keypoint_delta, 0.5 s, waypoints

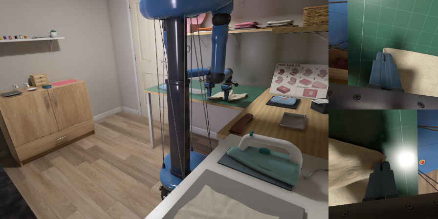R 512 544 1618, 0 100 1, -65 1 -76, 2. L 386 544 1726, 0 100 0, 65 0 76, 2. Base. Camera 1380, -2 36 93, 100 6 0

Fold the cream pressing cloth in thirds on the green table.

R493509491493501493487498486 L492509491495501493489498486 B500500500
